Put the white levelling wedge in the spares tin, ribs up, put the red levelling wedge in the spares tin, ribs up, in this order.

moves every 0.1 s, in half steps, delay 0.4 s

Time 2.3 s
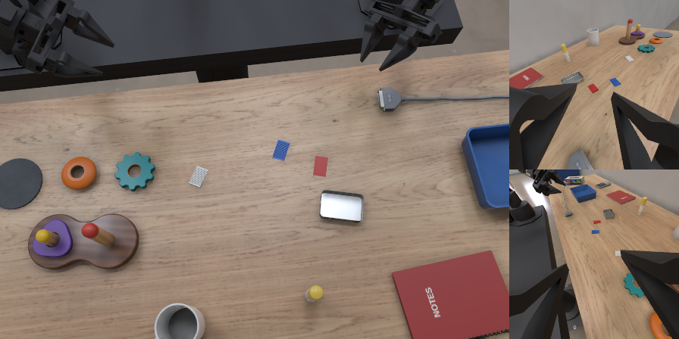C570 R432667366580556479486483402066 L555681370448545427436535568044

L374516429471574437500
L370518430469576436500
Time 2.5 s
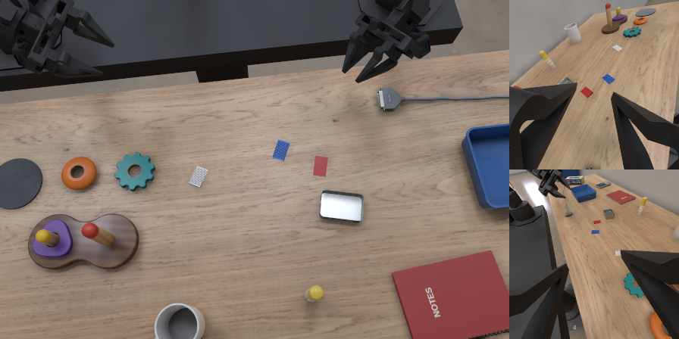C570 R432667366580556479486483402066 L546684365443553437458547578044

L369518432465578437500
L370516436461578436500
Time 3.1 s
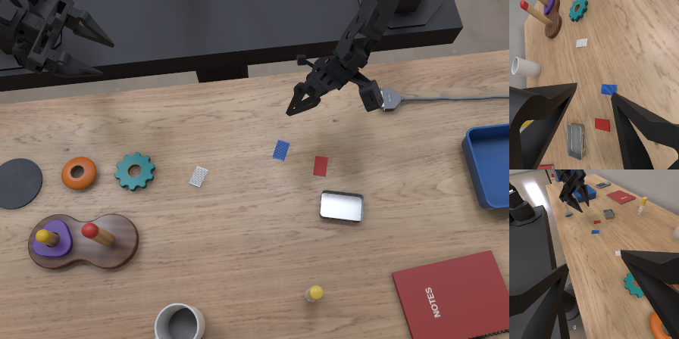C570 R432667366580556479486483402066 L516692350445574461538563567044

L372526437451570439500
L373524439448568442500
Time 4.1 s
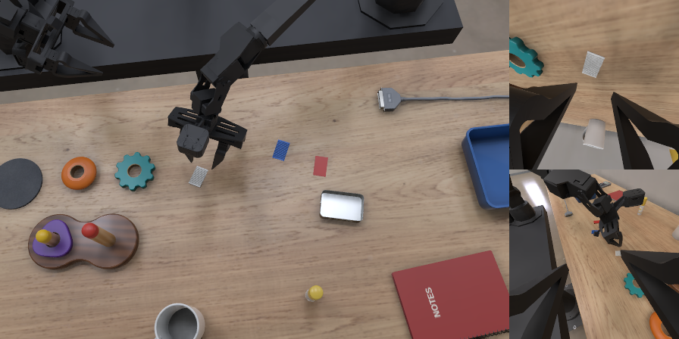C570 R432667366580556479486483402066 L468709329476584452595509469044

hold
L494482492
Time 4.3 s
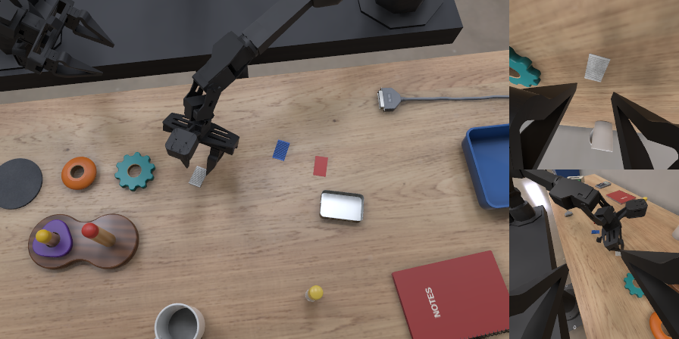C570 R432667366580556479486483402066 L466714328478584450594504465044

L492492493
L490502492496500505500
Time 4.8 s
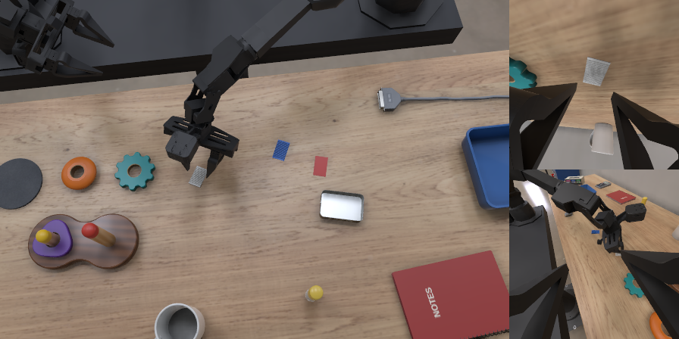C570 R432667366580556479486483402066 L466715328478583450594504465044

L491508490
L492504493
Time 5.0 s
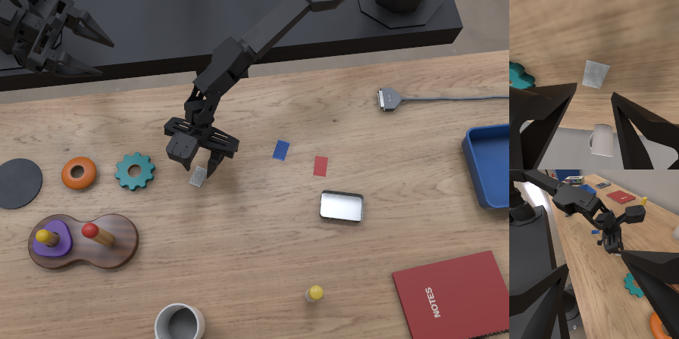C570 R432667366580556479486483402066 L466717328478584450594504465044

L494508494497500503460
L498510495499498502460
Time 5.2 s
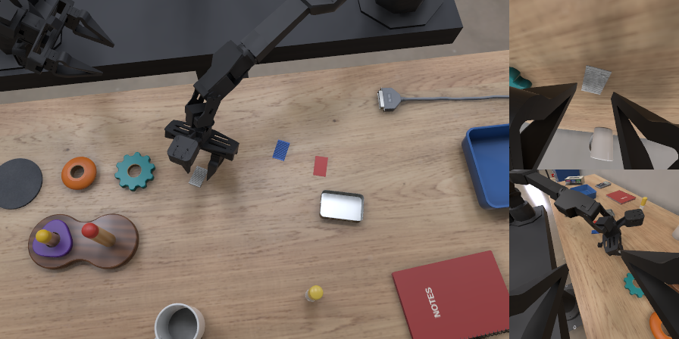C570 R432667366580556479486483402066 L466720328478584450594504466044

L499510496499498502460
L501510496500498500490
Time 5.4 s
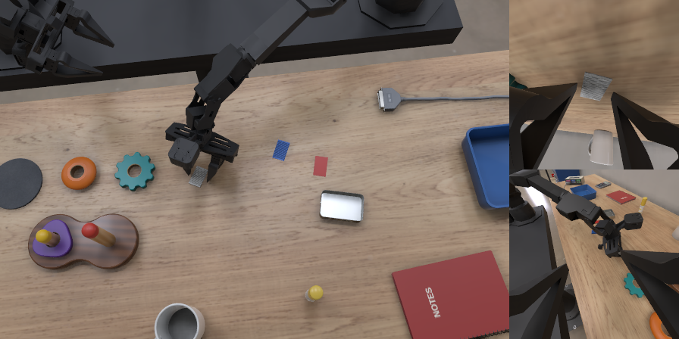C570 R432667366580556479486483402066 L465722327478583449594505466043

L501510496502498501490
L503510497502498501490
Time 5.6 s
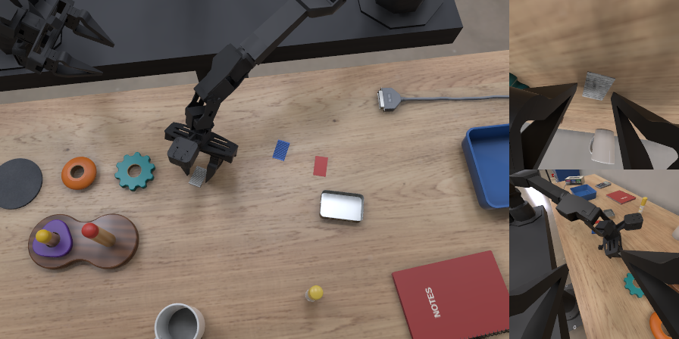C570 R432667366580556479486483402066 L465722327477582448594505465044

hold
hold
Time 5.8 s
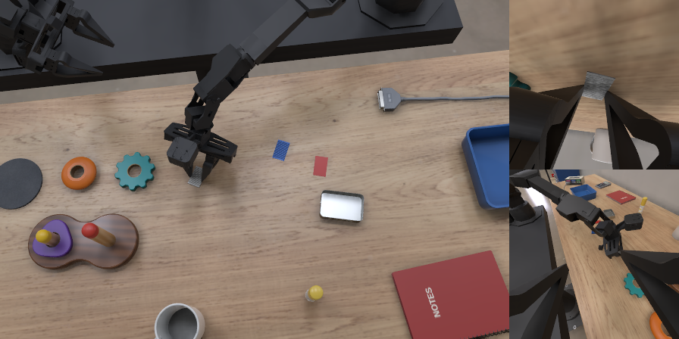C570 R432667366580556479486483402066 L464722327476582448594505465027

hold
hold
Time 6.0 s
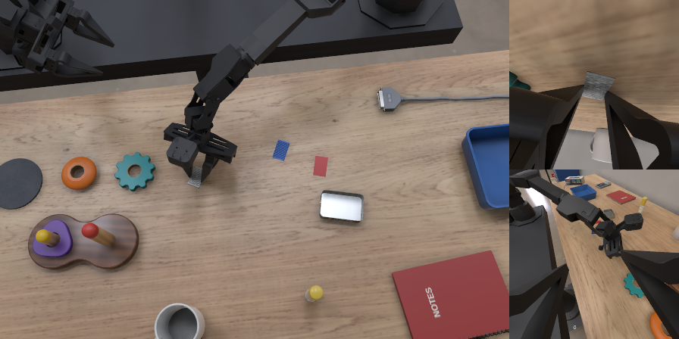C570 R432667366580556479486483402066 L464722327476582448594505465027

L498464493499498504500
L496424488496500505500
L512406485496498505500
L530394481496496505500
L560390472494494506500
L591404464492492504500
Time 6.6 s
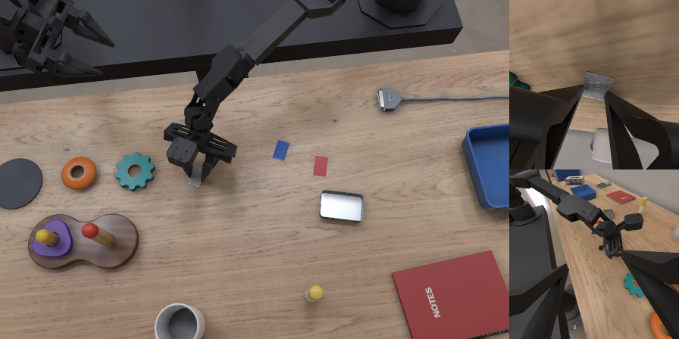C570 R432667366580556479486483402066 L464722327476582448594505465027

L616418457491490501500
L630426454491490501500
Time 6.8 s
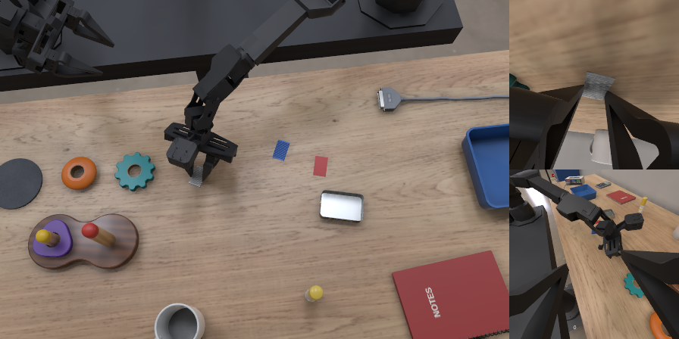C570 R432667366580556479486483402066 L465721327478583449594504465027

L633432457491490501500
L634438461491490501500
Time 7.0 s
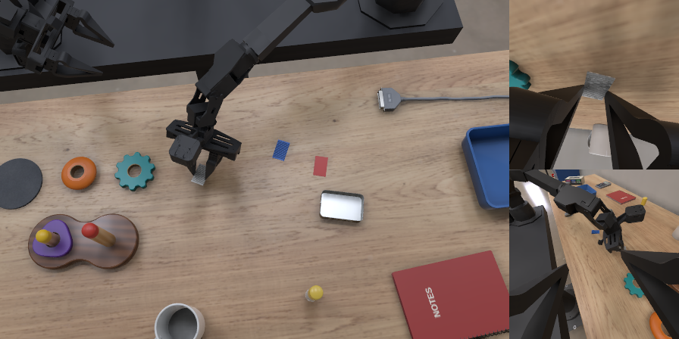C570 R432667366580556479486483402066 L468716326478583449594504467027

L631442465489490501500
L627444463489492501500
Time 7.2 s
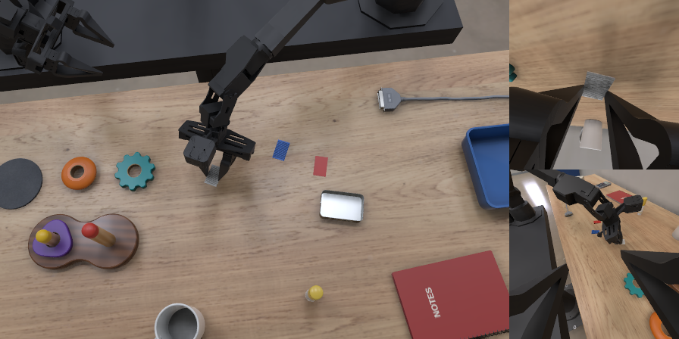C570 R432667366580556479486483402066 L477713324481583448595503469027

L627442463489492501500
L629440462492490499500
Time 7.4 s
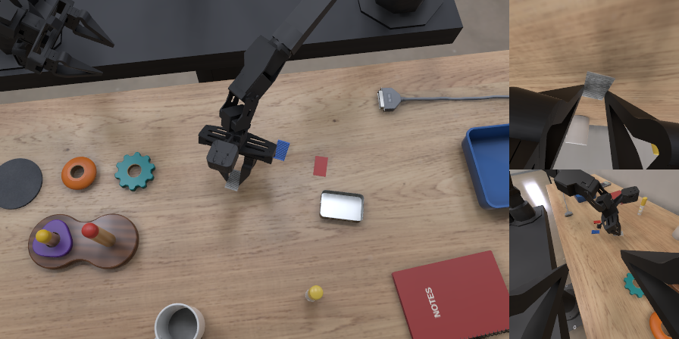C570 R432667366580556479486483402066 L489711321484584448596501472027

L634438461492488499500
L634440461491488501500
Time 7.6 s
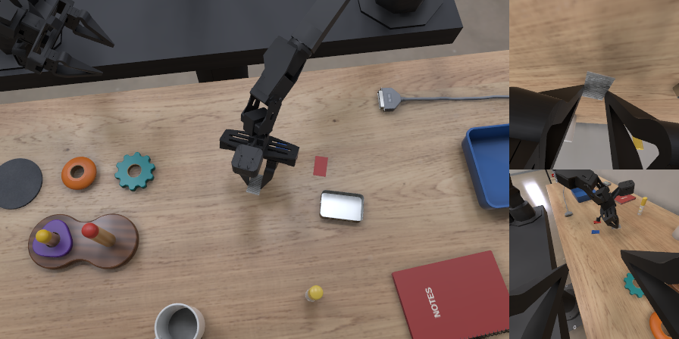C570 R432667366580556479486483402066 L500710318486584447597500475027

L631444463489490501500
L624452466490490499500
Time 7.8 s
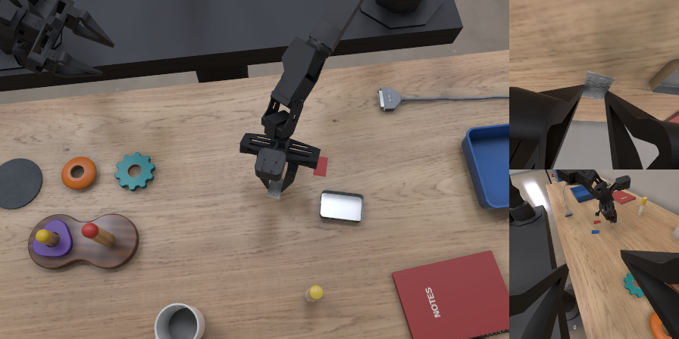C570 R432667366580556479486483402066 L510709316489583446597498477027

L604480474492488497500
L578506482497488497500
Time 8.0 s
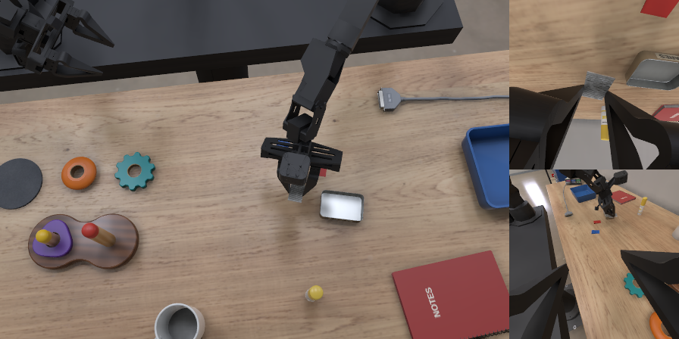C570 R432667366580556479486483402066 L521708314492583445598497480027

L541518491497492497500
L514524496497496497500
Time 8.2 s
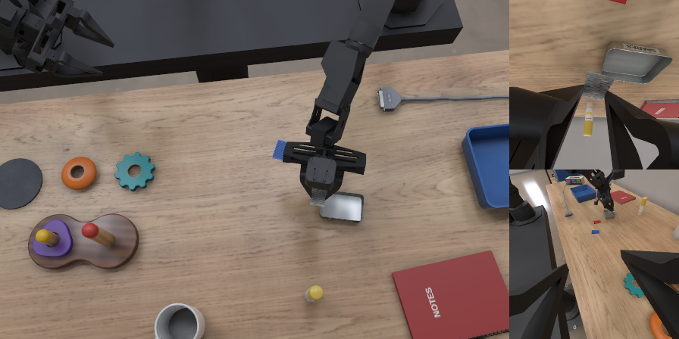C570 R432667366580556479486483402066 L533706311494583445598496483027

L500522500
hold
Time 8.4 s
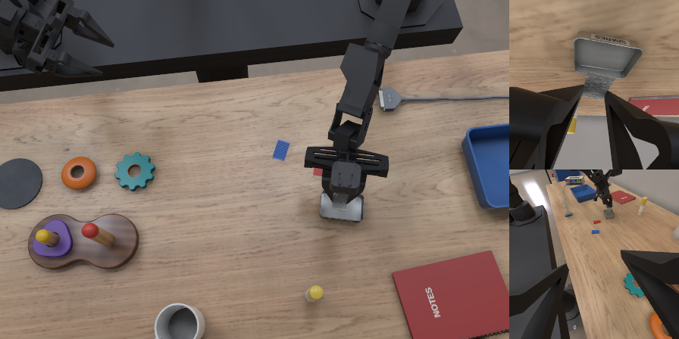C570 R432667366580556479486483402066 L543706309497583444599494486027

hold
L496492499497500501500
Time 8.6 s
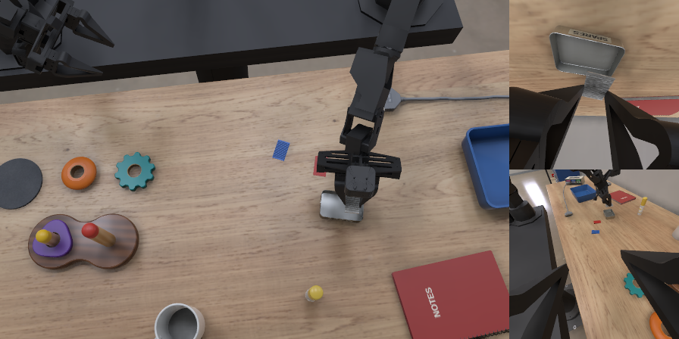C570 R432667366580556479486483402066 L548708308500583444599493490027

L497492497
L496494499
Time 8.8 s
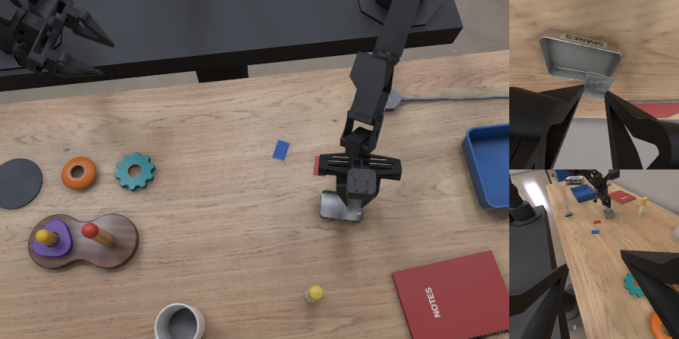C570 R432667366580556479486483402066 L548711308502583444599492491027

L496502499
L493514502496500499500
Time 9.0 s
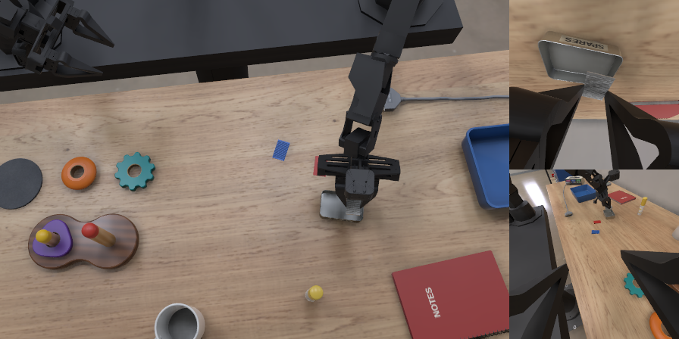C570 R432667366580556479486483402066 L548712308502583444599492491027

L493526502
L490532503
L491532501496502499500
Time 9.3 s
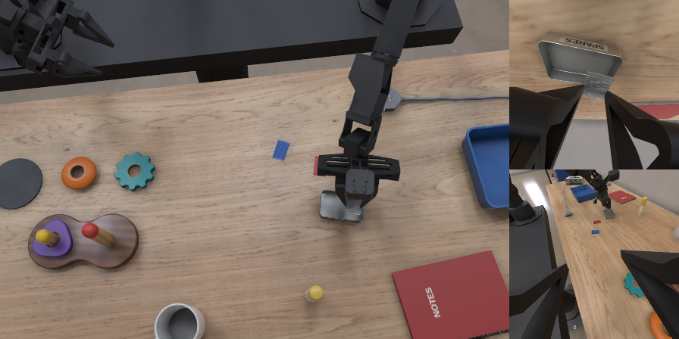C570 R432667366580556479486483402066 L548712308502583444599492491027

L494528500
L496520499
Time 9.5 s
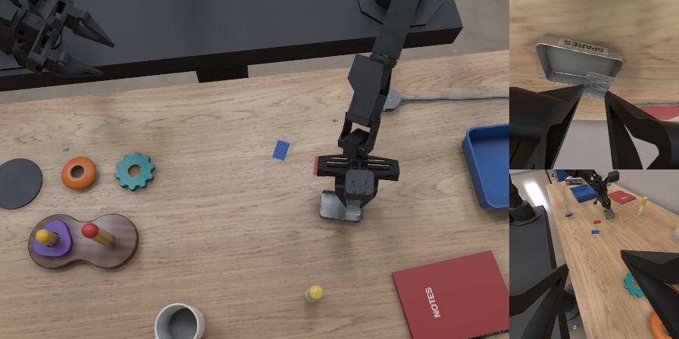C570 R432667366580556479486483402066 L548714309502582443599492492027

L496512499498502499510
L496502499498502499505
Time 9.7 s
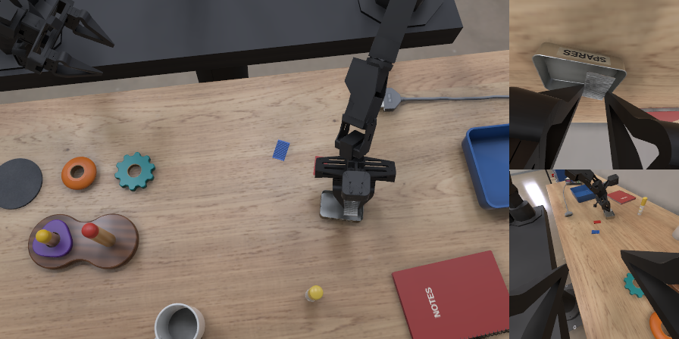C570 R432667366580556479486483402066 L548717309503582443599491492027

hold
L496498499
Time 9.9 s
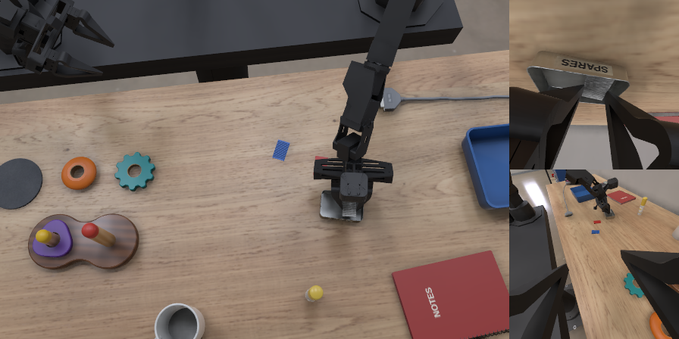C570 R432667366580556479486483402066 L548720309503582443599491492027

hold
hold
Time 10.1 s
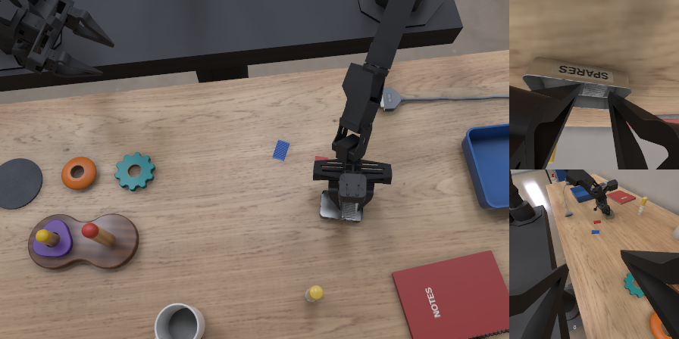C570 R432667366580556479486483402066 L548721309503582443599491492037

hold
hold
hold
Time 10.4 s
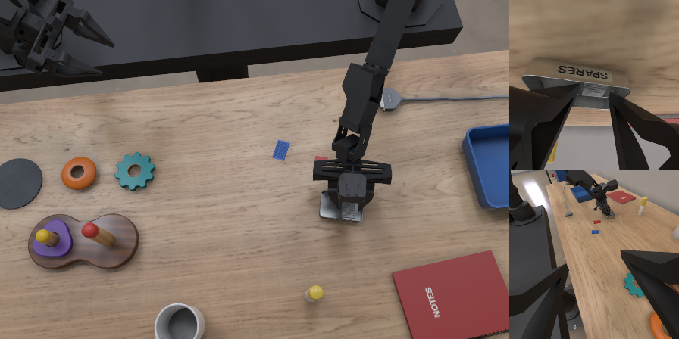C570 R432667366580556479486483402066 L548721309503582443599490492037

hold
L497462490495500502500
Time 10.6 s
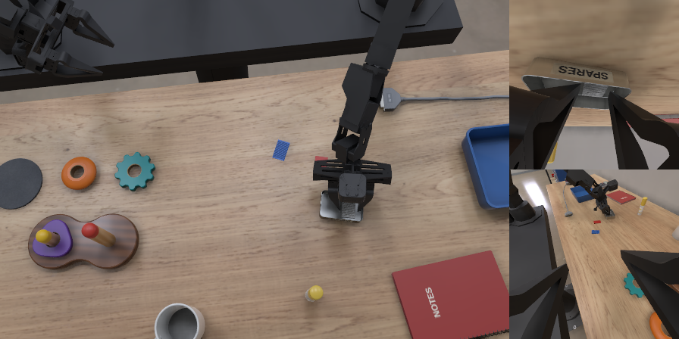C570 R432667366580556479486483402066 L547721309503582443599491492032

L496428486492500504500
L494408500
L485394514494500506500
L469398542496500511500
